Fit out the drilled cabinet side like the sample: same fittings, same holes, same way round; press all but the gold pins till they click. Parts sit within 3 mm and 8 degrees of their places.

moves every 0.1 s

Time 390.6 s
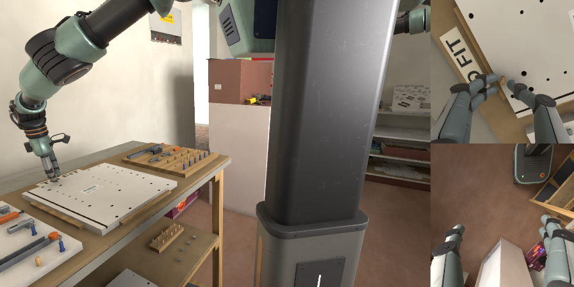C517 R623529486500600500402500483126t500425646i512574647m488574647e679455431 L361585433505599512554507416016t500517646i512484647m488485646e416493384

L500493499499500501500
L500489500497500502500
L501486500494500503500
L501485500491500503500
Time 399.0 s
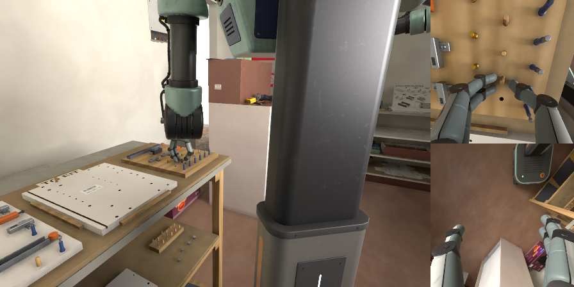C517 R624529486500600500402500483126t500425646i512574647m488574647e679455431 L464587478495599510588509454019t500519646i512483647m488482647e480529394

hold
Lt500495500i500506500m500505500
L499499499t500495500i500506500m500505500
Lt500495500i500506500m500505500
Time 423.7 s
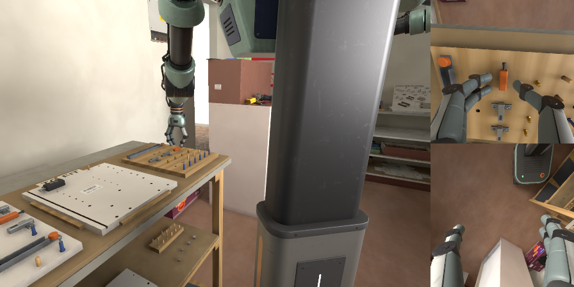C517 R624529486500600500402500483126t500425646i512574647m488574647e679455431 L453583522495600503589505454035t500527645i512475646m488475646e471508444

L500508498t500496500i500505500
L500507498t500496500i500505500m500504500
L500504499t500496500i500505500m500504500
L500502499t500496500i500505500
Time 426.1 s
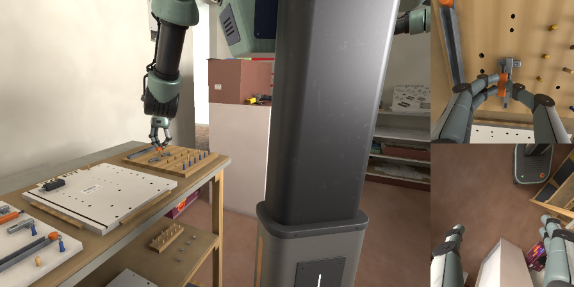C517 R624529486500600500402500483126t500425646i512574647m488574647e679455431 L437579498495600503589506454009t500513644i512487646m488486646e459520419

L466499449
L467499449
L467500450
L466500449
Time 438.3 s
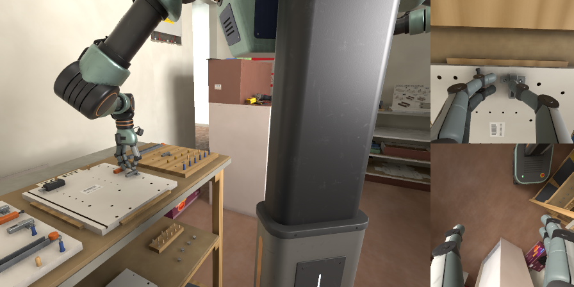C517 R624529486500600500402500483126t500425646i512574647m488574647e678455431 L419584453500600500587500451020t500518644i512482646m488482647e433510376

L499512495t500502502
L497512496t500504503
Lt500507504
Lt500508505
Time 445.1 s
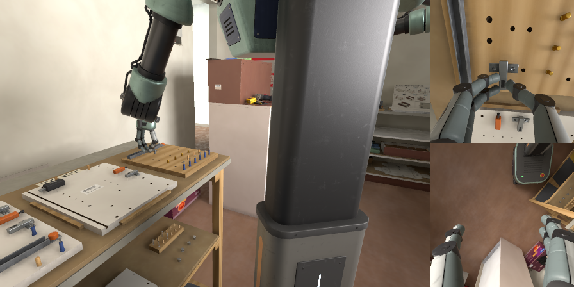C517 R624529486500600500402500483126t500425646i512574647m488574647e679455431 L425579486496600502588504453008t500514644i512488646m488489646e448519408

L455500463
L456499464501500501500
L457499464
L459499465
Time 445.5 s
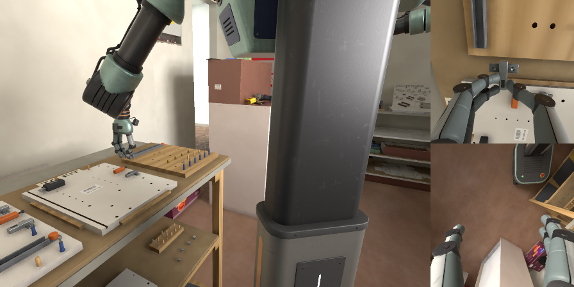C517 R624529486500600500402500483126t500425646i512574647m488574647e679455431 L406579471495600503588505453008t500514644i512488646m488489646e434512394

L463502469
L471505475
L481506483
L489505490
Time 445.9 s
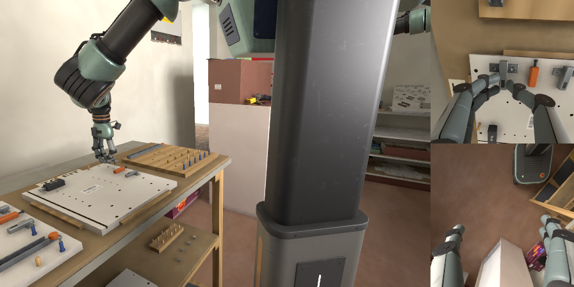C517 R623529486500600500402500483126t500425646i512574647m488574647e679455431 L393581461496600503588505453008t500514644i512488646m488489646e426505387

L496503495
hold
L500499499
hold
L500500499
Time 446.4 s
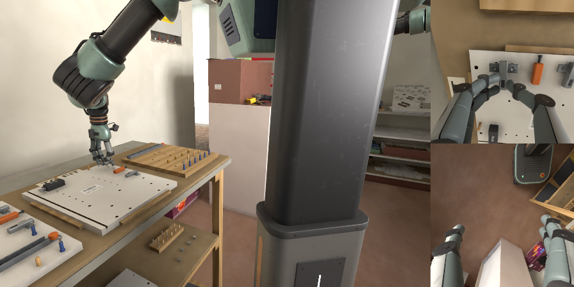C517 R624529486500600500402500483126t500425646i512574647m488574647e679455431 L392582460495600503588505453008t500514644i512488646m488489646e426505387

L500502500500501500500
L500503500500503500500
L500504500
L501505499
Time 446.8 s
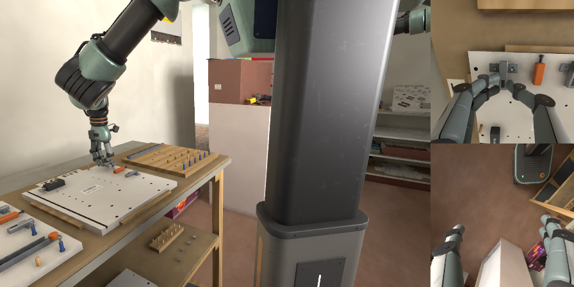C517 R624529486500600500402500483126t500425646i512574647m488574647e679455431 L392583460495600503587505451008t500514644i512488646m488489646e427506388

L501505499
L500505499
L500505499
L500504499
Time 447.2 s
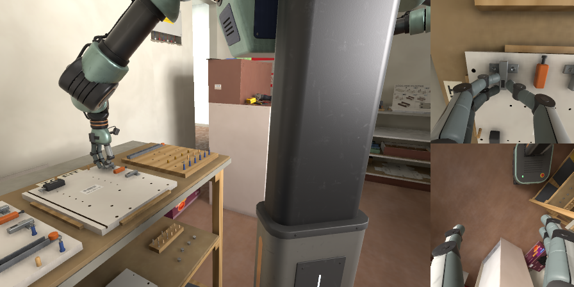C517 R624529486500600500402500483126t500425646i512574647m488574647e679455431 L392586460495600503587505451008t500514644i512488646m488489646e428507389

hold
hold
L501499499
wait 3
Lt500490496i500508497m500508497
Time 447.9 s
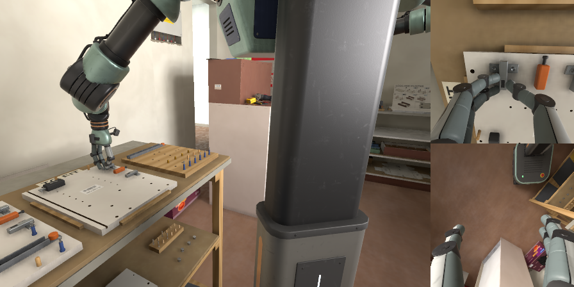C517 R624529486500600500402500483126t500425646i512574647m488574647e679455431 L392586460495600503587505451008t500514644i512488646m488489646e428507389

Lt500501500i500501500m500501500
L500499499t500501500i500499500m500499500
Lt500502500i500497500m500497500
Lt500502500i500496500m500496500
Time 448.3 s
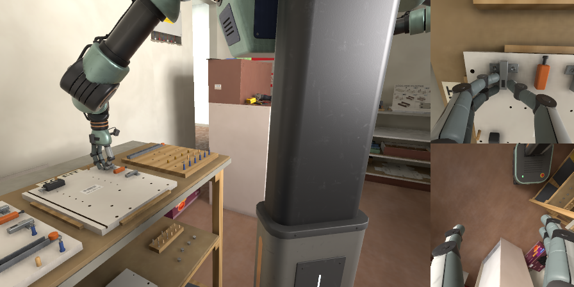C517 R624529486500600500402500483126t500425646i512574647m488574647e679455431 L392586460495600503587505451013t500517645i512487647m488487647e428507389

hold
Li500497500m500496500
hold
Lt500501500i500498500m500497500
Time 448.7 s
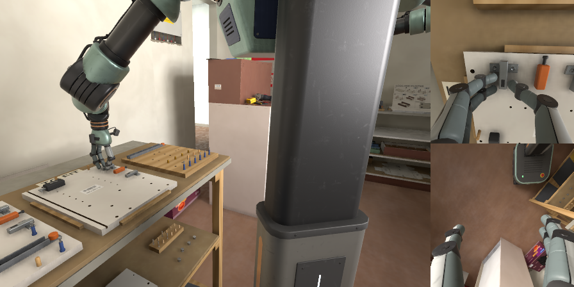C517 R624529486500600500402500483126t500425646i512574647m488574647e679455431 L392586460495600503587505451018t500518645i512483647m488484647e428507389

hold
L500495500499500499500
L499488502499500498500
L498487511499500497500
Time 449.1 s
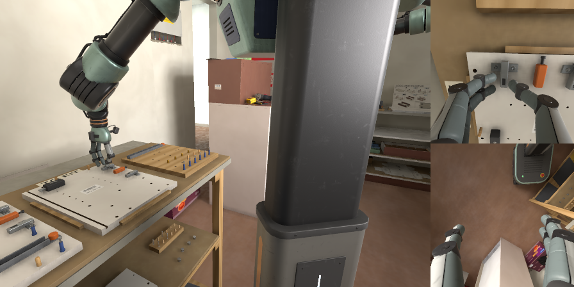C517 R624529486500600500402500483126t500425646i512574647m488574647e679455431 L392584461497600502587503451020t500519645i512482647m488482647e427507390

L496494522499500497500
L497502524499500498500
L499507513
L500513500
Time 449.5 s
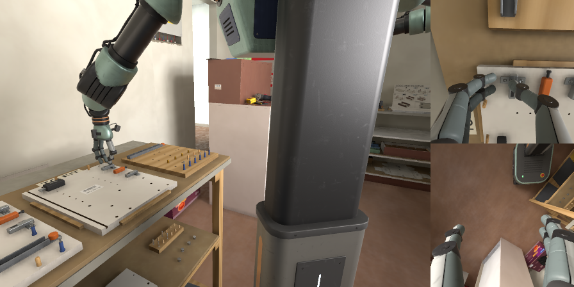C517 R624529486500600500402500483126t500425646i512574647m488574647e678455431 L391584468500600500587500451020t500519645i512482647m488481647e430508401

L500519493500500500500
L500523492t500501501
L498522493t500503503
Lt500506505
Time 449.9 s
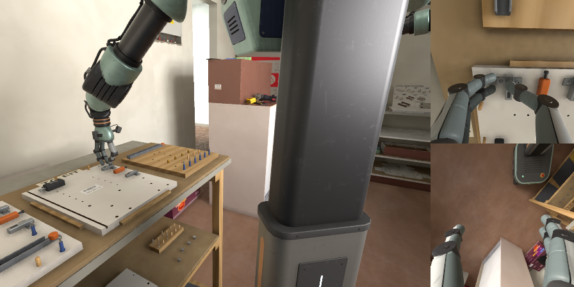C517 R626529485499600500402499483126t500425646i512574647m488574647e679455430 L392586467501600501587500451014t500513641i512482647m488481647e431508403

Lt500509507
Lt500511507
L495514495t500515507i500497500m500498500
L496503494t500515507
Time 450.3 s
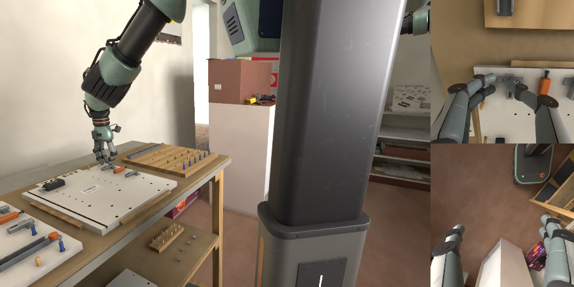C517 R625529485499600500402499483126t500425646i512574647m488574647e679455431 L392585468501600501587500451017t500515643i512481647m488481647e430508403

L503492494t500516507m500498500
L516483493500500501500t500515505
L534479493502500502500t500507501
L550484492503500502500t500495498
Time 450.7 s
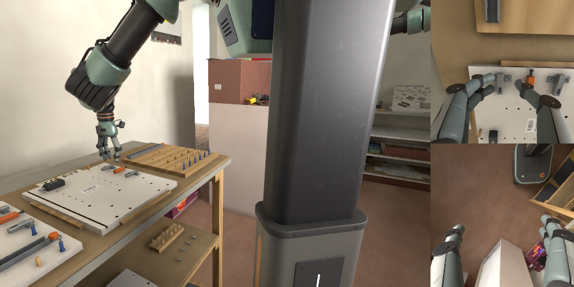C517 R623529486500600500402500483126t500425646i512574647m488574647e678455431 L399579466499600501587501451034t500530649i512479647m488479647e428508393

L559492493t500492497
L561497495502499501500t500493497
L560498497503499501500
L558499496503499500500
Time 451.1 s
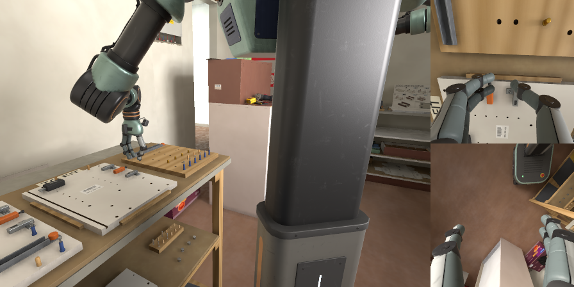C517 R624529486500600500402500483126t500425646i512574647m488574647e679455431 L425578464497600505588505452026t500522646i512479647m488479647e436513383

L559498495502499500500
L559498494502499501500
L559498494503499501500
L559498495
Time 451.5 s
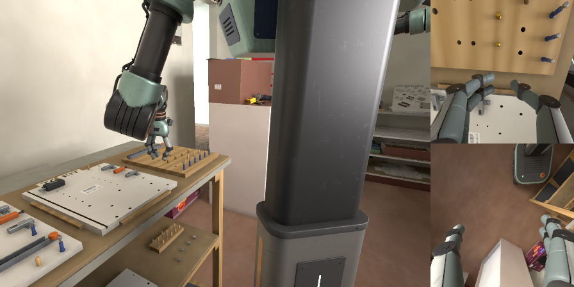C517 R624529486500600500402500483126t500425646i512574647m488574647e679455431 L449577462496600509588508454026t500522645i512479647m488479647e454523378

L554498495502500500500
L547498496
L534500497501500501500
L522502498
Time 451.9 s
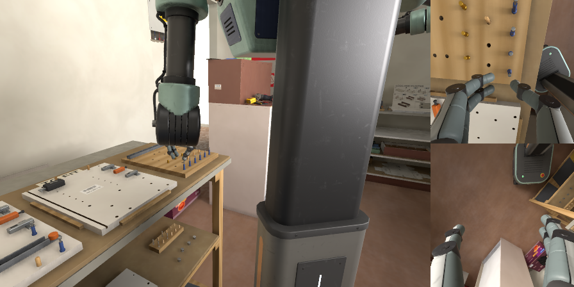C517 R624529486500600500402500483126t500425646i512574647m488574647e679455431 L467577461495599510588509454026t500522645i512479647m488479647e480528376

L512503498
hold
hold
L499500499
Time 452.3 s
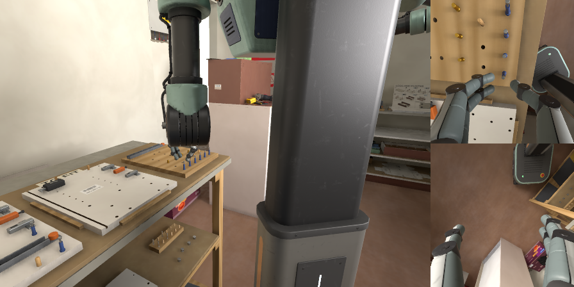C517 R624529486500600500402500483126t500425646i512574647m488574647e679455431 L469577460495599510588509454026t500522645i512479647m488479647e485528376

hold
L500505499t500495500i500505500m500505500
L500514498
L499520498t500495500i500505500m500505500
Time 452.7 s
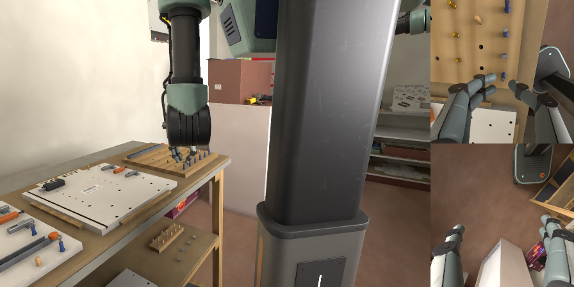C517 R624529486500600500402500483126t500425646i512574647m488574647e679455431 L469581460495599510588509454018t500518645i512483647m488483647e485528376

L499520498t500495500i500505500m500506500
L499514499t500495500i500505500m500505500
L499508499t500495500i500505500m500506500
Lt500495500i500505500m500506500
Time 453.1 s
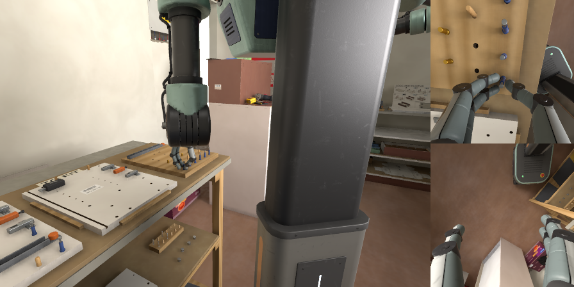C517 R624529486500600500402500483126t500425646i512574647m488574647e679455431 L469587460495599510588509454007t500513645i512488647m488489647e485528376

Lt500495500i500505500m500506500
L500500499t500495500i500506500m500506500
Lt500495500i500506500
Lt500498499i500502499m500502499
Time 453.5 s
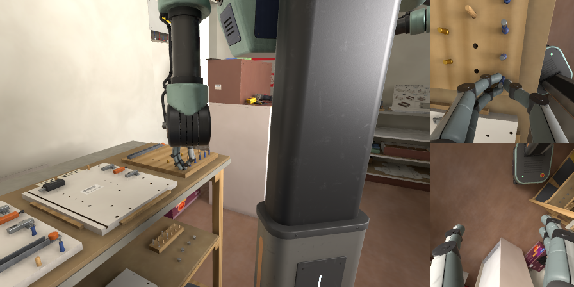C517 R624529486500600500402500483126t500425646i512574647m488574647e679455431 L469587460495599510588509454000t500509646i512491648m488495647e485528376

Lt500496497i500505497m500503498
Lt500493496i500507496m500505497
hold
L499499499t500493497i500508497
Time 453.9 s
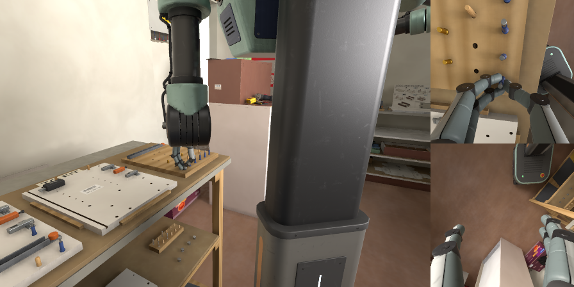C517 R624529486500600500402500483126t500425646i512574647m488574647e679455431 L469587460495599510588509454000t500508645i512491647m488498645e486528376

L499496499
L499492499m500503499
L499487499
L497484499
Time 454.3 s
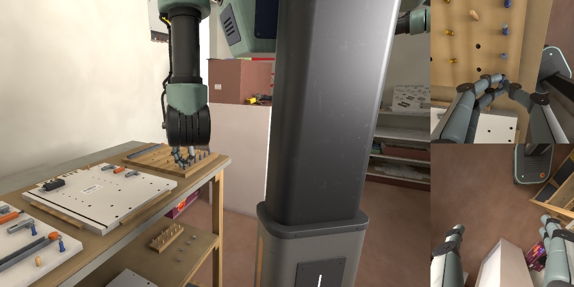C517 R624529486500600500402500483126t500425646i512574647m488574647e679455431 L469583460495599510588509454000t500507645i512491647m488498645e485528376

L487484498
L473486498500501500500
L458492496500504499500
L447496495501507499500
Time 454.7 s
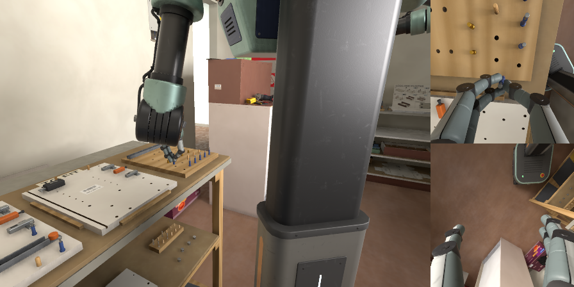C517 R624529486500600500402500483126t500425646i512574647m488574647e679455431 L457579460496599511586509451000t500507645i512491647m488498645e470527375

L443498493501508500500
L443499491500508500500
L445498490500508500500
L445498488501508501500
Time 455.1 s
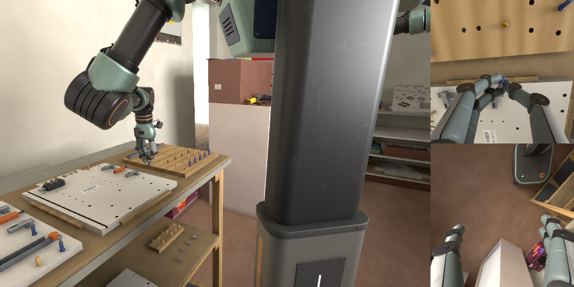C517 R623529486500600500402500483126t500425646i512574647m488574647e678455431 L436578457497599511581509442000t500507645i512491647m488498645e440514371

L445498486501508501500
L445498485501508500500
L446498484501507500500
L447499482500507501500
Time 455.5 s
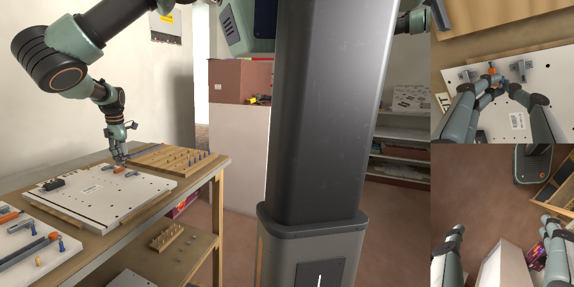C517 R624529486500600500402500483126t500425646i512574647m488574647e679455431 L410578451498599513573510433000t500507645i512491647m488498645e421495369

L448499479500508501500
L449498478501508500500
L449498477501508500500
L449498475500508501500i500509496
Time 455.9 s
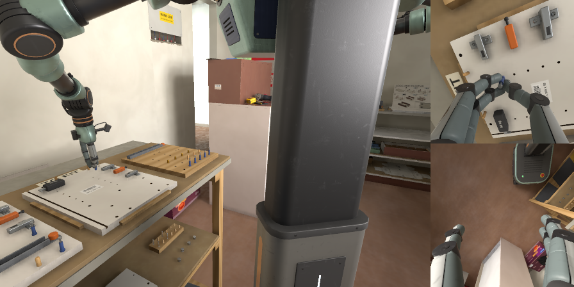C517 R624529486500600500402500483126t500425646i512574647m488574647e679455431 L391578443499599513566511426000t500507645i512491647m488498645e412479370

L451498473500508501500
L451498472500508501500
L453500471501508500500
L455501471501507500500
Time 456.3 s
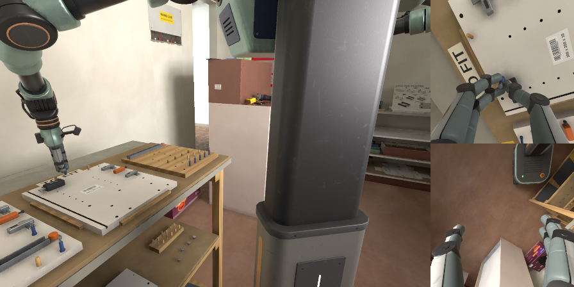C517 R623529486500600500402500483126t500425646i512574647m488574647e679455431 L368578431500599514556512418000t500508645i512492647m488498645e410475371

L462503473500505501500
L469505477
L480506484
L489506491
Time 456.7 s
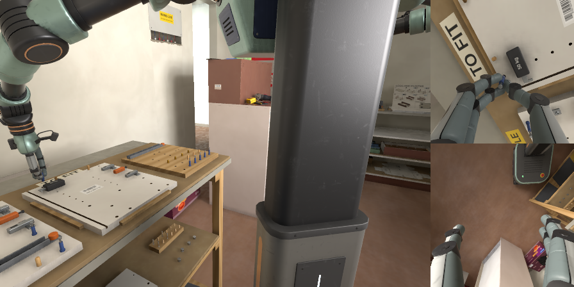C517 R623529486500600500402500483126t500425646i512574647m488574647e679455431 L357580423500599514553512416000t500508645i512492647m488498645e412482373

L496503495
hold
L501499499
L501499500500500500500
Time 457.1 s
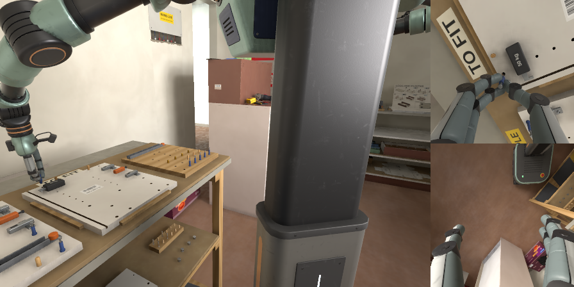C517 R624529486500600500402500483126t500425646i512574647m488574647e679455431 L356581422499599514553512416000t500508645i512492647m488498645e413483374

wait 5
L501499499
hold
L501499499
hold
hold
L501500499501500499500
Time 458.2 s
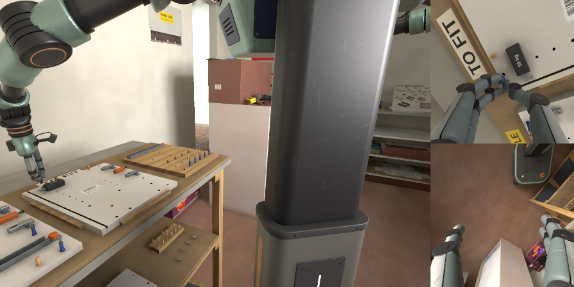C517 R623529486500600500402500483126t500425646i512574647m488574647e679455431 L356581422500599514553512416000t500508645i512492647m488498645e413483374

L501502499
L501504500501500499500
L500505500
L500504499
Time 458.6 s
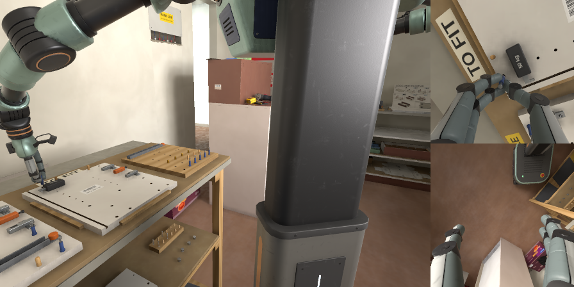C517 R624529486500600500402500483126t500425646i512574647m488574647e679455431 L356582423501599515554512416000t500508645i512492647m488498645e414486376

L501504499
L501504499
L501505499
L500505499
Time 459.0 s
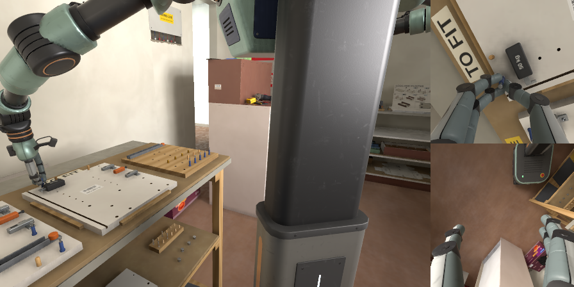C517 R624529486500600500402500483126t500425646i512574647m488574647e679455431 L356585422501599515554512416000t500508645i512492647m488498645e414488377

L501505499
L501503500
hold
hold
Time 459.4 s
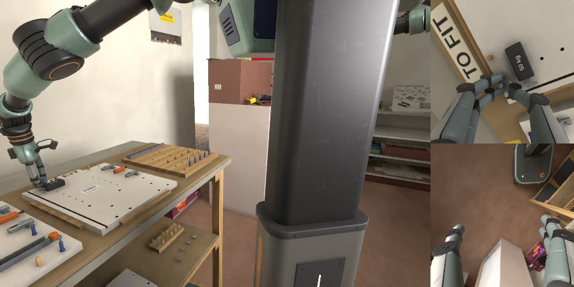C517 R623529486500600500402500483126t500425646i512574647m488574647e679455431 L356587422501599515553512416000t500508645i512492647m488498645e415490378

Lt500494498i500510496
hold
Lt500497499i500505498m500501499
L500498499t500500499i500499500m500499500
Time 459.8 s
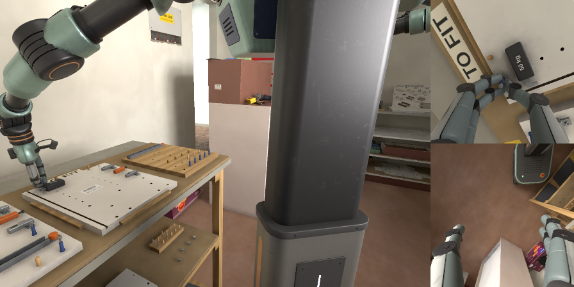C517 R623529486500600500402500483126t500425646i512574647m488574647e679455431 L356586422501599515553512416000t500508645i512492647m488498645e415490378

Lt500501500i500498500m500498500
Lt500503500i500497500m500497500
Lt500504500i500497500m500496500
Lt500508500i500494500m500490501
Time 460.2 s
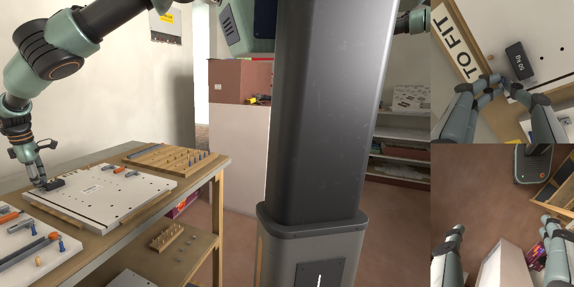C517 R624529486500600500402500483126t500425646i512574647m488574647e679455431 L356586422501599515553512416002t500511645i512489647m488496645e415490378

Lt500506500i500495500m500490501
Lm500491501
Lm500495501
hold
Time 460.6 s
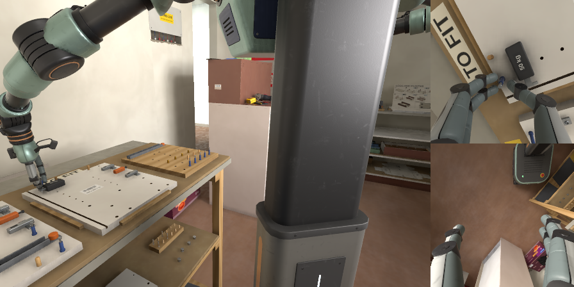C517 R623529486500600500402500483126t500425646i512574647m488574647e679455431 L356586422501599515553512416015t500517645i512484647m488485646e415490378

hold
hold
L500489500498500500500
L500472502493500501500
L499469506490500501500
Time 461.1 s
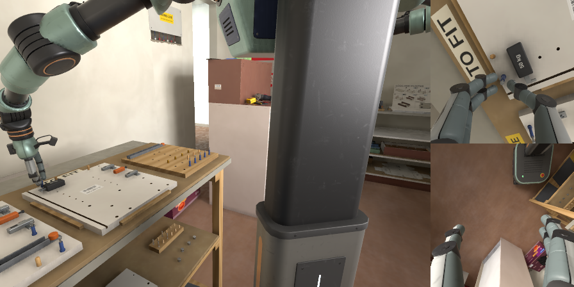C517 R623529486500600500402500483126t500425646i512574647m488574647e679455431 L355582423501599511553509416015t500517645i512484647m488485646e413486377

L498482513490500500500
L498498514493500500500
L500506508496500500500
L501510500
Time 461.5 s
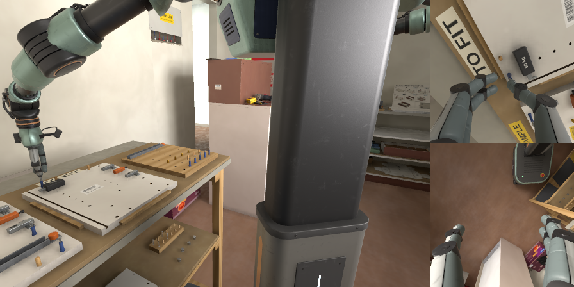C517 R624529486500600500402500483126t500425646i512574647m488574647e679455431 L355578427500600500553500415015t500517645i512484647m488485647e414489384

L502513496
L502514495t500501501
hold
Lt500505503
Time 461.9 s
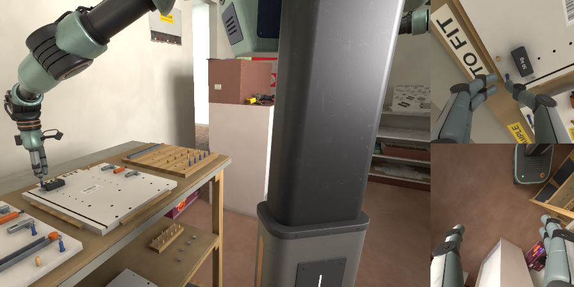C517 R625529485500600500402500483126t500425646i512574647m488574647e679455431 L355580426499600500553500415011t500512643i512484647m488485647e415491386

L499512500t500507504
Lt500508504
L500507499t500514505i500495500m500494500
L500497499t500516505
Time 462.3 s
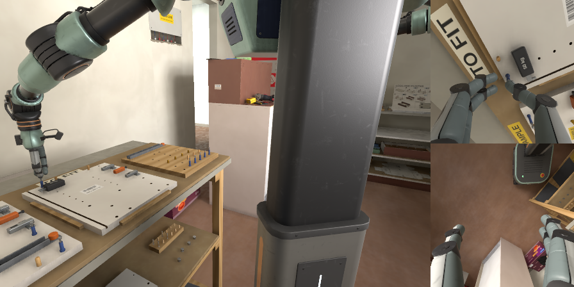C517 R625529486500600500402500483126t500425646i512574647m488574647e679455431 L355579426500600499553500415014t500514643i512483647m488484647e415490385

L507491501501499500500t500517504
L518489506t500505501
L534491511502497500500t500497498
L548494515502494500500t500494498
